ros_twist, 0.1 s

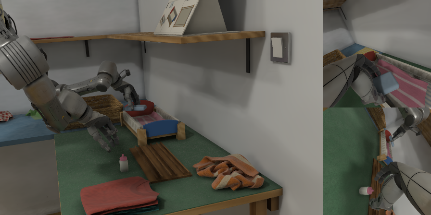R 446 -265 104, 42 -26 -87, 52 86 0, 55, tips 13 15 134, 26 87 136, 7 87 135, -11 43 71. L 652 159 145, 30 -18 -94, -50 -87 1, 51, tips 12 -8 134, 26 -74 136, 7 -74 135, -11 -47 60. Base. Camera 253 -1503 517, 30 93 -22, 95 -32 -7

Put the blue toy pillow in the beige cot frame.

right_twist: {linear: {x: 0.000, y: 0.000, z: 0.000}, angular: {x: 0.00, y: 0.00, z: 0.00}}
right_gripper: {position: 0.055}
right_thumb: {thumb_x: 0.000, thumb_y: 0.000, thumb_z: 0.000}
right_index: {index_x: 0.000, index_y: 0.000, index_z: 0.000}
right_middle: {middle_x: 0.000, middle_y: 0.000, middle_z: 0.000}
right_ring: {ring_x: 0.000, ring_y: 0.000, ring_z: 0.000}
left_twist: {linear: {x: 0.077, y: 0.109, z: 0.000}, angular: {x: 0.01, y: 0.03, z: 0.71}}
left_gripper: {position: 0.036}
left_thumb: {thumb_x: 0.000, thumb_y: 0.000, thumb_z: 0.000}
left_index: {index_x: 0.000, index_y: 0.000, index_z: 0.000}
left_middle: {middle_x: 0.000, middle_y: 0.000, middle_z: 0.000}
left_ring: {ring_x: 0.000, ring_y: 0.000, ring_z: 0.000}
cmd_vel: {linear: {x: 0.000, y: 0.000}, angular: {z: 0.00}}
